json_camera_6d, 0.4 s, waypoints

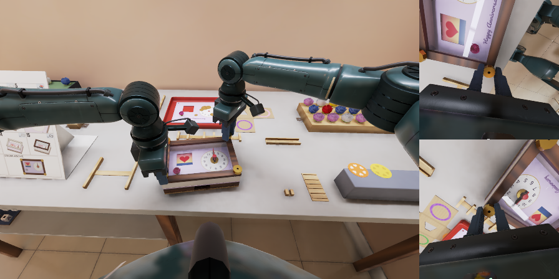R 58 -18 562, 0 72 69, -57 57 -59, 22. L -116 89 452, 1 72 69, 14 69 -71, 22. Base. Head 0 44. Camera 457, 0 -72 -69
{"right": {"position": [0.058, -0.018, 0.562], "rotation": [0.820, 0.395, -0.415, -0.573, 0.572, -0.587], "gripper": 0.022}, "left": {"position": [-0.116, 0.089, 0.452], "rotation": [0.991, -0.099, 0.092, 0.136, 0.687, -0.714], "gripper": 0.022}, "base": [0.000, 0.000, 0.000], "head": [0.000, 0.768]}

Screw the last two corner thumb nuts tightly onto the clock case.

{"right": {"position": [0.058, -0.017, 0.564], "rotation": [0.059, 0.698, -0.714, -0.998, 0.047, -0.037], "gripper": 0.000}, "left": {"position": [-0.116, 0.088, 0.452], "rotation": [0.721, 0.483, -0.498, -0.693, 0.507, -0.512], "gripper": 0.000}, "base": [0.000, 0.000, 0.000], "head": [0.000, 0.767]}
